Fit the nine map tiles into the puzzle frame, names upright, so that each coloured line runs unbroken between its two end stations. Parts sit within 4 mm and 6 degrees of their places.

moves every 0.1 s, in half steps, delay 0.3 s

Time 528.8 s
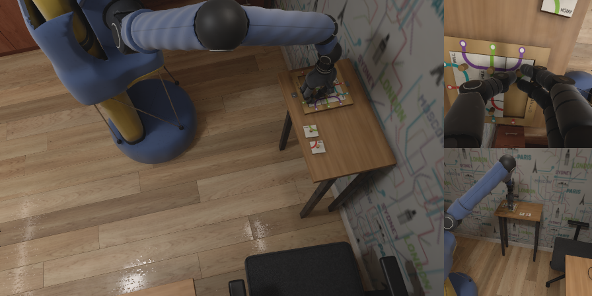C566 R575795436500600500403500475003t500485677i515513679m485509677e489648394

Rt500494500i500507500
R499496501t500495500m500504500
R499486501
R497474500t500501500i500500499m500502500
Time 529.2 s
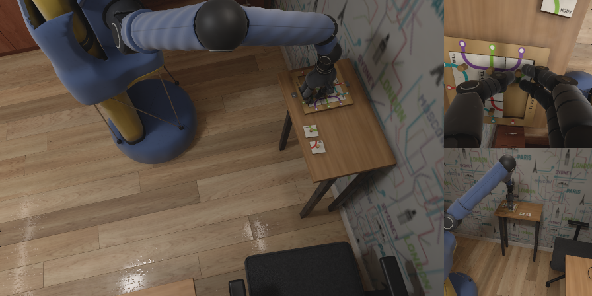C566 R575795436500600500403500475014t500481677i515518678m485516678e489648394

R497462497t500502500i500498500
R495460491
R492472477500502500500t500501500
R491488462t500501500
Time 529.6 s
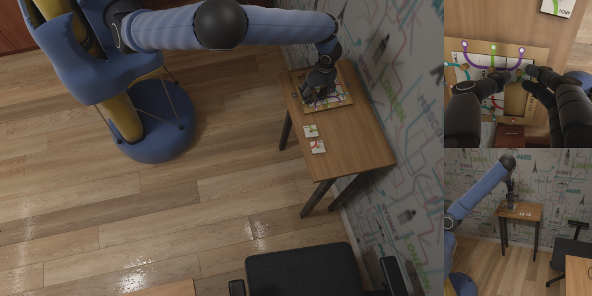C566 R575792435500600500403500475019t500478677i515521678m485518678e487646394

R490496440500502500500
R486498425500504500500
R483496416500504500500
R483496416
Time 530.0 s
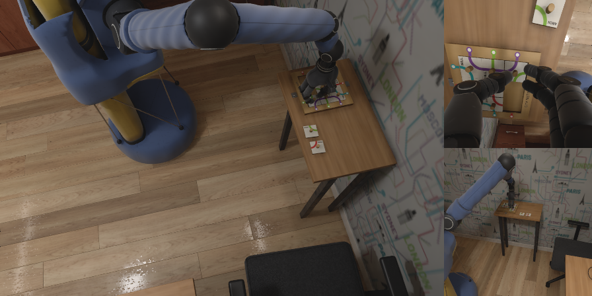C566 R574788429500600500403500476017t500480676i515519678m485519678e482646390

R485496426499502501500
R486498439499504501500
R490508457
R493516473
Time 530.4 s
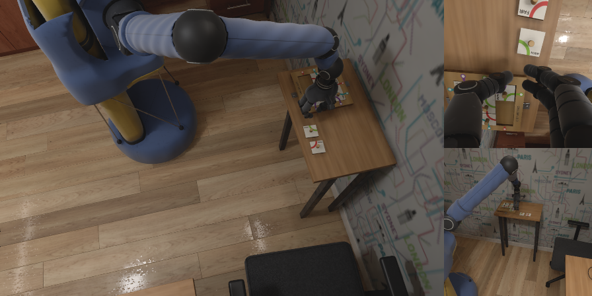C566 R572788412500600501403500478017t500480676i515519678m485519678e475647383

R496514487
hold
hold
hold
